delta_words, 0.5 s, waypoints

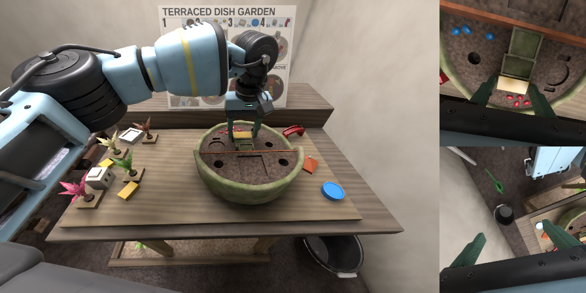R 394 7 -23, 0 100 0, -99 0 15, 110. L 69 291 336, 0 100 -1, -100 0 -3, 64. Base. Head 9 46. Camera 379, 0 72 69, 100 0 0

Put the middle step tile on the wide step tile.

L left 13 up 29 near 7 ccw 5 B500500500
